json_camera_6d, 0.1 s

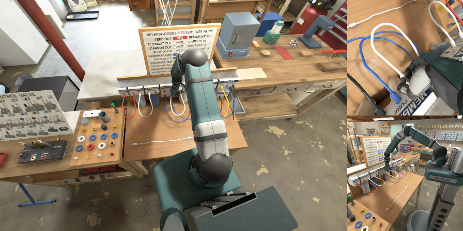R 53 -161 1018, 55 17 82, -77 49 42, 2, tips 19 33 108, 18 57 108, 6 44 63. Base. Head -18 58. Camera 980, 0 -53 -85
{"arm": {"position": [0.053, -0.161, 1.018], "rotation": [0.330, 0.855, -0.401, -0.766, 0.490, 0.415], "gripper": 0.002, "thumb": [0.019, 0.033, 0.108], "index": [0.018, 0.057, 0.108], "middle": [0.006, 0.044, 0.063]}, "base": [0.000, 0.000, 0.000], "head": [-0.314, 1.018]}

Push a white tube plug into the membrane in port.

{"arm": {"position": [0.051, -0.168, 1.023], "rotation": [0.330, 0.846, -0.418, -0.766, 0.499, 0.406], "gripper": 0.000, "thumb": [0.020, 0.052, 0.095], "index": [0.023, 0.040, 0.097], "middle": [0.006, 0.045, 0.063]}, "base": [0.000, 0.000, 0.000], "head": [-0.315, 1.017]}
